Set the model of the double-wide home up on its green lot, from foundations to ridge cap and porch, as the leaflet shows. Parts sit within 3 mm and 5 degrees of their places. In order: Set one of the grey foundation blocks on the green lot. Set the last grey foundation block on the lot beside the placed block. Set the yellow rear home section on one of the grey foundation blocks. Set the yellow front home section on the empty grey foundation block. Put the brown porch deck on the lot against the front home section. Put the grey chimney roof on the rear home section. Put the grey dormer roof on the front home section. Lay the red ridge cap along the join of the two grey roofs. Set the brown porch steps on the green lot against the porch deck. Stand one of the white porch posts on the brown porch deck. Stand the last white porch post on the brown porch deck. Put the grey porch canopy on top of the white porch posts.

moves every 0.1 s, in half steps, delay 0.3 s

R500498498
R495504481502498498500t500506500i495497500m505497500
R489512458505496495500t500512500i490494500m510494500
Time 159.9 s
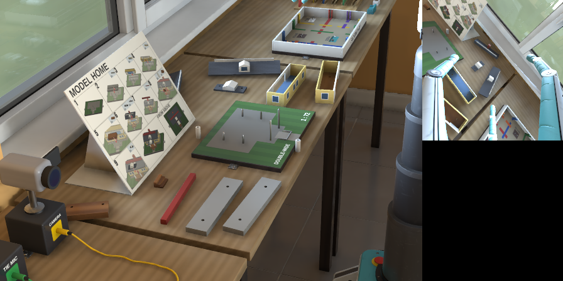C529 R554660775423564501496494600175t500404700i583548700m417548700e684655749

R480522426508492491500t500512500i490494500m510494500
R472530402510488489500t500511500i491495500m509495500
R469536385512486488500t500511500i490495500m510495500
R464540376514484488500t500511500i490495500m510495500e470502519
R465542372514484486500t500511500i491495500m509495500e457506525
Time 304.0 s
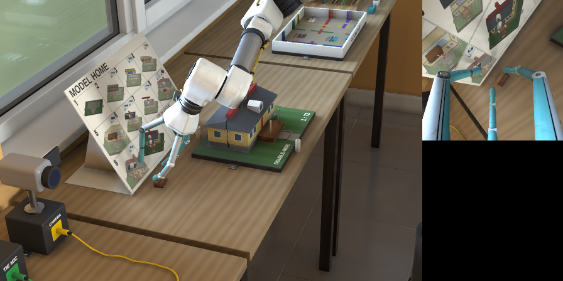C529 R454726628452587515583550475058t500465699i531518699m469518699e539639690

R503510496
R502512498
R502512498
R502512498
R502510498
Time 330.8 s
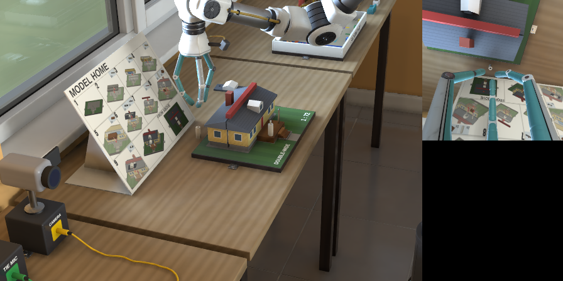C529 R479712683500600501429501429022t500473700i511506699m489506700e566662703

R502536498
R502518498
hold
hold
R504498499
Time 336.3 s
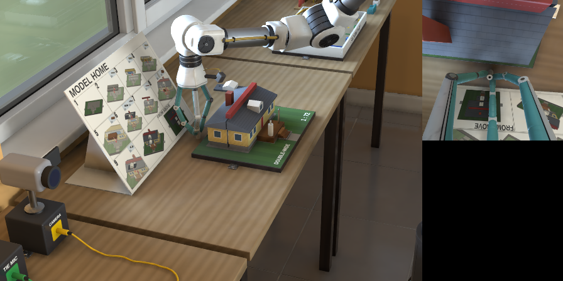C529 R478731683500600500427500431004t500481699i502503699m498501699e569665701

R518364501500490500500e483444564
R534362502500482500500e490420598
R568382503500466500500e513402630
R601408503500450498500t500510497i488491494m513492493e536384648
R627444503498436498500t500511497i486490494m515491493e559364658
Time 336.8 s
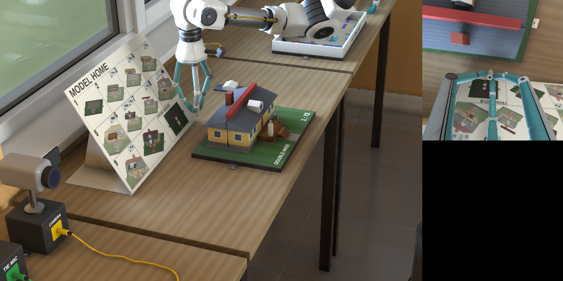C529 R480708683499600501430500428004t500481699i502503699m498501699e566657710

R644472502499428496500t500513496i485489492m517491491e571358646
R648490501499424496500m517491492
R646496498499424496500
R642498498499424496500e591452562
R644500498498424498500t500511497i487491494m515493493
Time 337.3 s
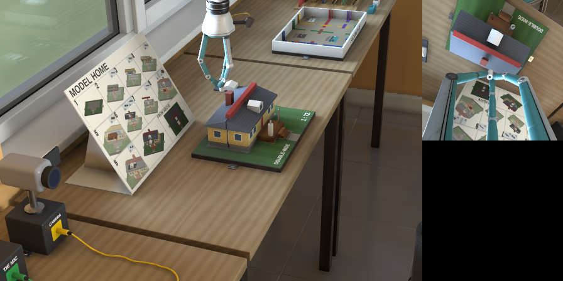C529 R503696685499600501465500406003t500482699i502503699m498500699e577632739

R636512501500428498500t500508498i490492496m512495495
R625526505500436498500
R592544505500452498500i490492495
R560558502500470498500t500507498i492493495m510495495
R531558499t500506498i493493496m509496496
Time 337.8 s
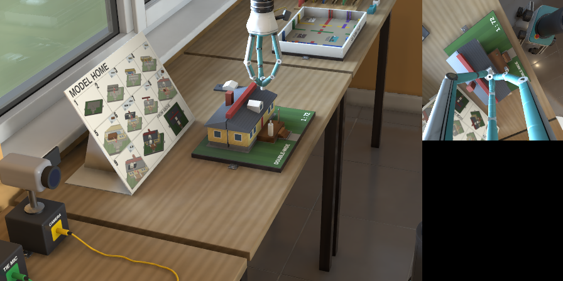C529 R531698685500600500516500401004t500481699i502504699m497500699e596628748

R514548498502494498500t500505499i494494497m508497497
R504530499
Rt500506499i493494497
Rt500508498i491493496m510495496
Rt500509498i489492495m512494495
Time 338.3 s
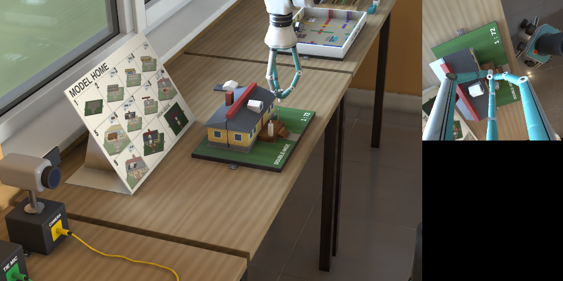C529 R538708685501600500529500404005t500481699i503503699m498501699e603630749

hold
hold
R500500498500502502500t500509497
R500500498500504502500
R498502498500508502500
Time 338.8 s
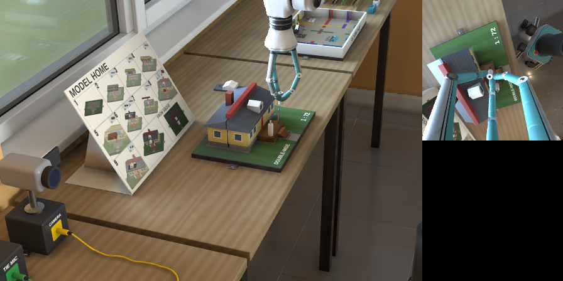C529 R538709685501600501529500404004t500481699i502503699m498500699e603630749

R499504496502512502500
R499504496502512502500
R499504496502512502500
R498504498502512502500
R496504497502512502500
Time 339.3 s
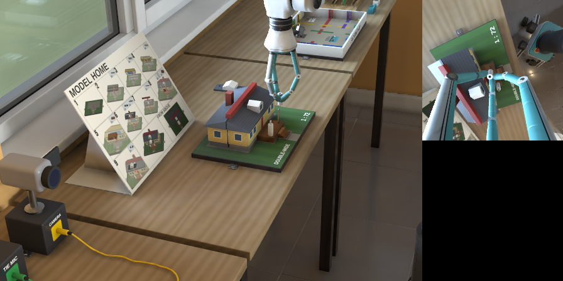C529 R538710685499600501524501403004t500481699i502503699m498500699e603631748

R497504495502514502500
R497504495500512502500
R499506496500512502500
R500508498
R500510498
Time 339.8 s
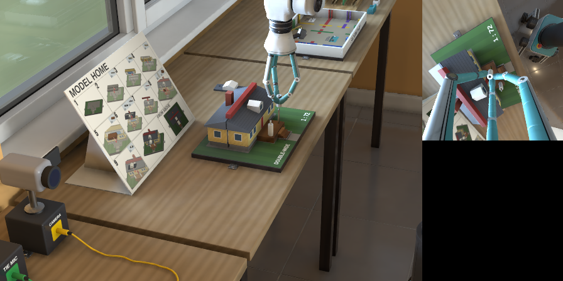C529 R537711685498600502515502401004t500481699i502503699m498500699e603633747

R500512498
R502512498
R502512498
R502512498
R500512498
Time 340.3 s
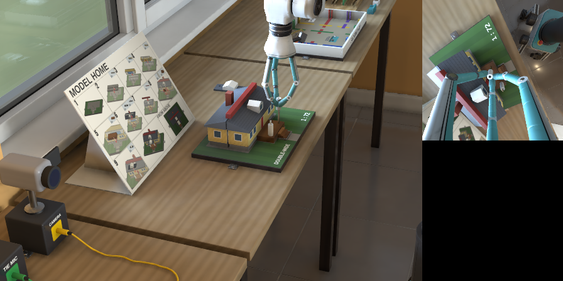C529 R536714685498600502512502401004t500481699i502503699m498500699e604634747

R500512498
R500512498
R502512498
R502512498
R502512498
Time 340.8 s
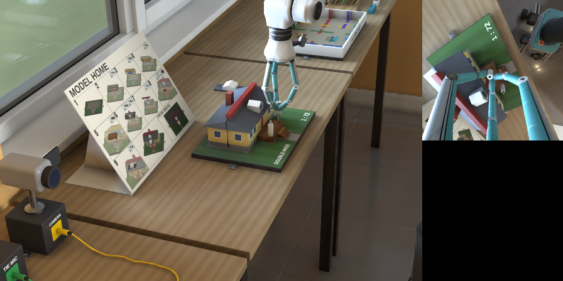C529 R536716685498600502512502401004t500481699i502503699m498500699e604635747

R502512498
R502512498
R502512498
R503514496
R503514496
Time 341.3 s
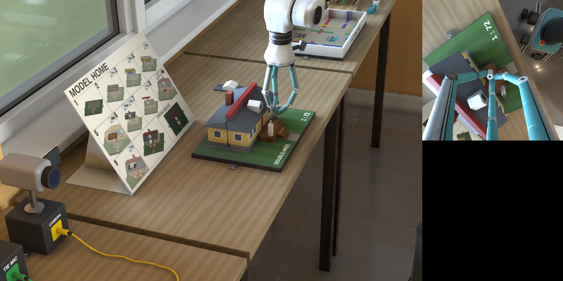C529 R536719685498600502512502401004t500481699i502503699m498500699e604636746

R500514498
R500512498
R500512498
R502512498
R502510498
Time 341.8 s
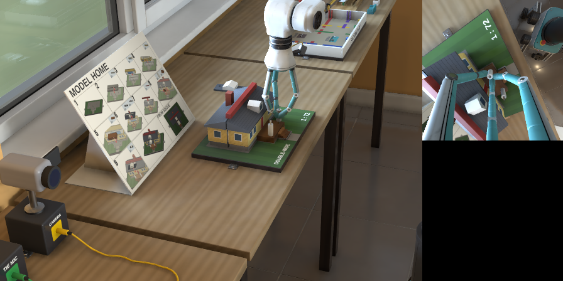C529 R536722685498600502512502401004t500481699i502503699m498500699e604637746

hold
hold
Rt500510498i488491494m513494494
Rt500511497i486490493m515493493
Rt500513496i484489492m517492492
Rt500494500i503500499m498502499
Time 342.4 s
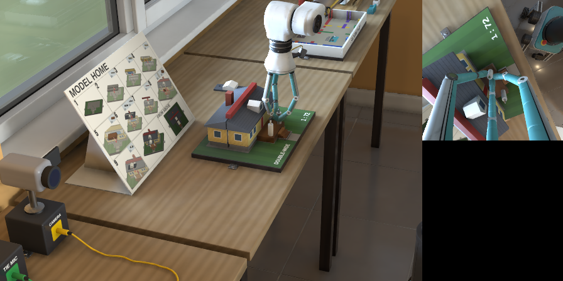C529 R536724685498600502512502401004t500481699i502503699m498500699e604638745

Rt500495500i505501500m497503500
Rt500495500m497504500
Rt500494500i506502501m495504501
R500498498t500497500m495504500
Rm494503501
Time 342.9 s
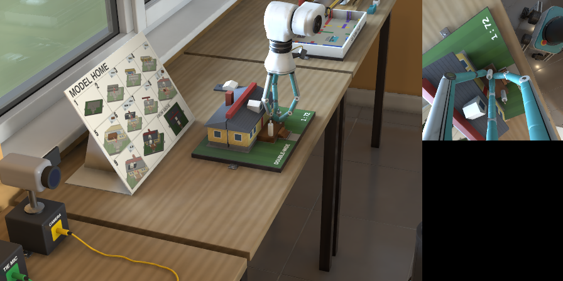C529 R537725685498600502512502401012t500477699i507504699m495502698e604638745

hold
Rm498501501
Rm499501500
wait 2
R502470498t500502501i510506500m490506500
R502440498i511506499e501482508
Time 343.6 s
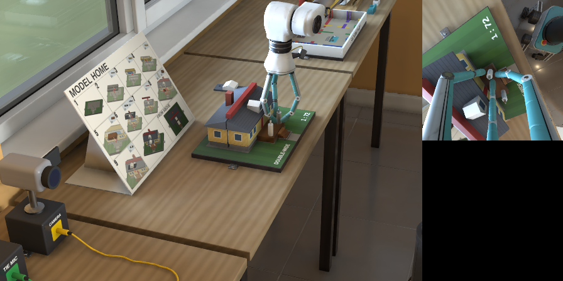C529 R536725685498600502512502401022t500473699i511506700m489507699e604638745

R500404502502502500500t500501500m491505500e502472514
R496386510502508502500i504502500
R489378529501522506500
R479384551502538511500
R471408578502558514500
R463434597501572518500
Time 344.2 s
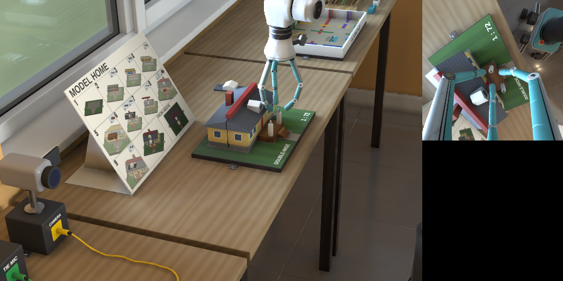C529 R536710686497600502510502400038t500475699i522512699m478513699e605634747

R457464610498582522500
R454482618496586524500
R453494620494586523500
R451498622488586520500
R449498621483586515500
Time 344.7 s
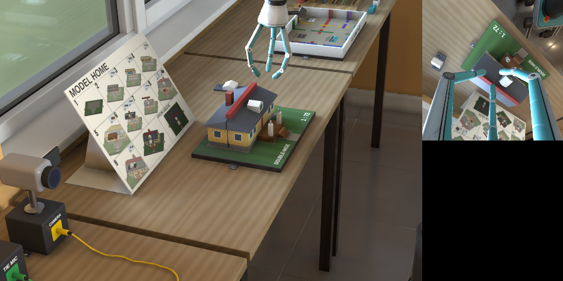C529 R528695703487599505467500406038t500475699i522513700m478513699e616640745

R447498621476586510500
R447498621471584503500
R447498621468582497500
R448498619465580490500
R448500617462578485500e414474514
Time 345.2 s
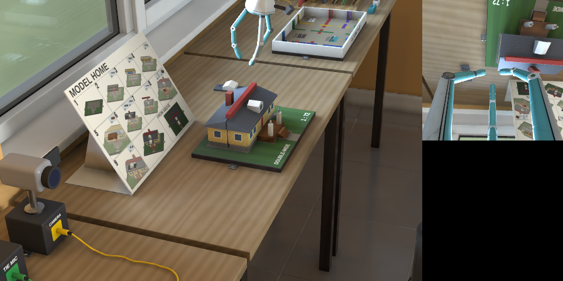C529 R517695728479598504420485443038t500475699i522513700m478513699e619649739

R448510615463578482500e411450526
R451526613465576478500e402440526
R457554600469568479500e402448514
R466584583475556480500
R478602557484540485500
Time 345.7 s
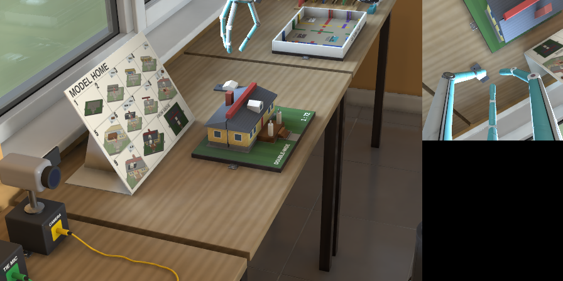C529 R506696751487598488401486498038t500475699i522513700m478513699e602644741

R490608535493524493500
R499598516498512498500
R503584505
R504564499
R505546497
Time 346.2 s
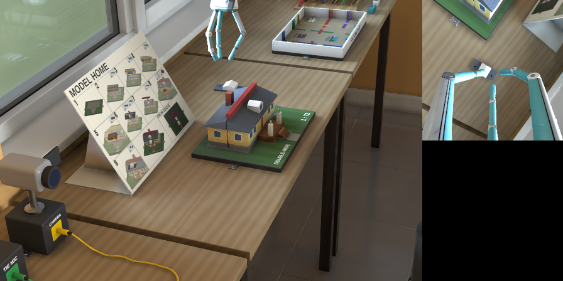C529 R500714764493597477405501531038t500475699i522513700m478513699e589641739

R505526497
hold
hold
hold
hold
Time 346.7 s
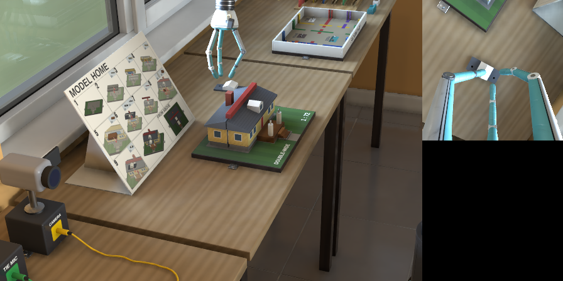C529 R500726765493597477405500532038t500475699i522513700m478513699e587643737

hold
hold
R505494497
hold
hold
R505496497
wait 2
Rt500490502i497498501m503498501
hold
Rt500490501i496498501m503498501
Rt500491500i495498500m505498500
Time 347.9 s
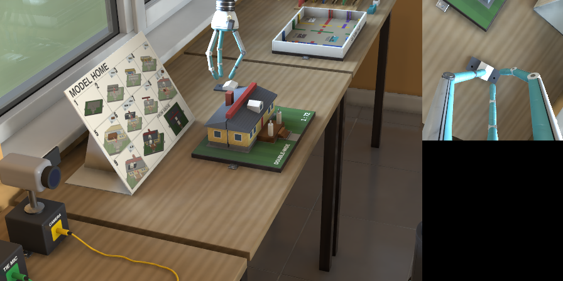C529 R500726765492597477405500532038t500475699i522513700m478513699e587643737

Rt500492500i495497500m505497500
Rt500492500i494497500m505497500
Rt500492500i494497500m505497500
Rt500493499i494497499m506497499
Rt500493499i495497499m506497499
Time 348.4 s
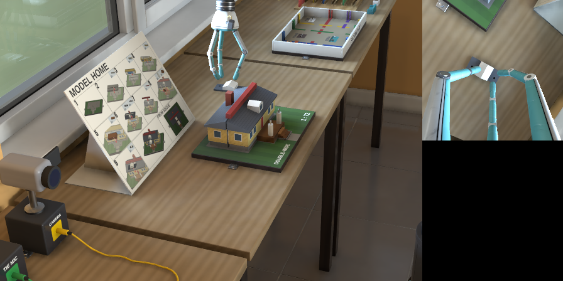C529 R500726765492597477405500532039t500458701i515509701m485509700e587643737

Rt500493499
Rt500492500
Rt500494500
hold
hold
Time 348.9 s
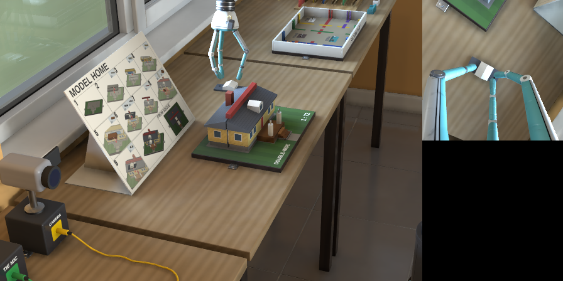C529 R500726765492597477405500532035t500446700i508505700m492505699e587643737

R505498497
R503502496
R503506496
R501508496
R501510496
R503510496
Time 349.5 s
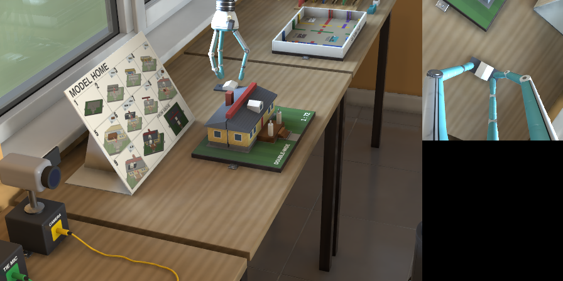C529 R500726765492597477405500532038t500442700i508505700m492505699e587643737

R503510496502500500500
R503510496
R503510496
R505510497
R505510497
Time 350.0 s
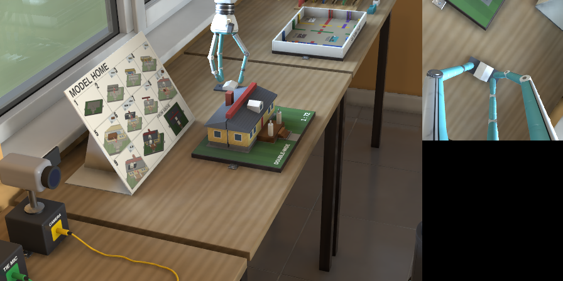C529 R500729765493597478405500532038t500442700i508505700m492505699e586644736

R505510497
R505508497
R505508497
hold
R505502497
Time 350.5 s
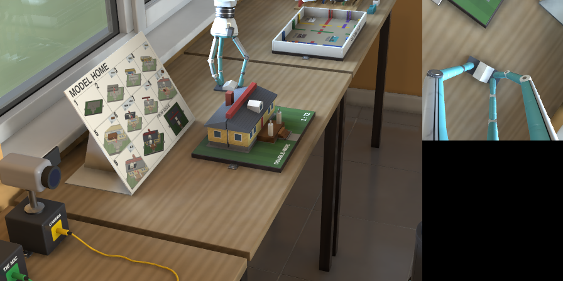C529 R500732765493597478405500532038t500442700i508505700m492505699e586645735

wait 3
Rm499499501
hold
R505498495
hold
Rm498500501
Rm497501501
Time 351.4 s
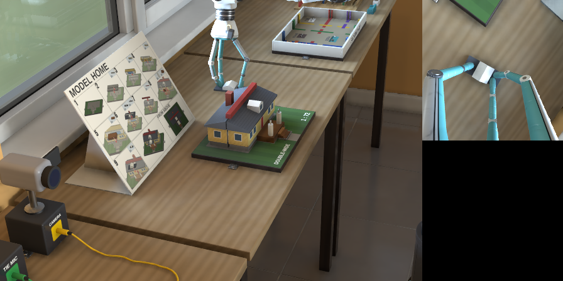C529 R500733765492597478405500532037t500442700i508505700m493504700e585645735

hold
Rm497502501
Rt500502500i497498500m503499500
Rt500504500i495497500m505498500
hold
R503498496t500504500i496498500m503498500
Rt500504500
Rt500504500
Rt500504500
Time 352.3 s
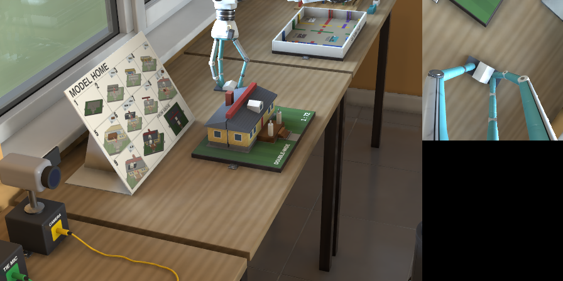C529 R500733765492597478405500532031t500446700i506502701m495503700e585645735

Rt500505500
Rt500500499i496499498
Rt500508499i487494494m511494495
Rt500515497i478489489m519489490
Rt500521497i473486486m525487487
Rt500516498i477488489m521489490
Rt500511499i481490491m518491492
